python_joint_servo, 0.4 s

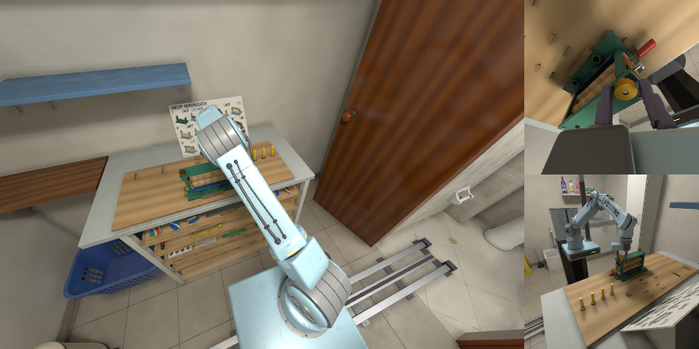R joints -24 51 -28 67 0 80 6, 685 116 1014, 0 0 -100, -54 -84 0, 35. Torso joints 555. Base. Camera 15 157 1544, 65 -25 -72, -35 -94 0
arm.servo_j([-0.424, 0.883, -0.489, 1.175, 0.003, 1.394, 0.108])
arm.gripper.move(0.035)
torso.move(0.555)
base.move(0.000, 0.000, 0.000)

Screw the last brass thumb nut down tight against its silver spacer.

arm.servo_j([-0.324, 0.812, -0.245, 1.260, -0.171, 1.295, -0.693])
torso.move(0.557)
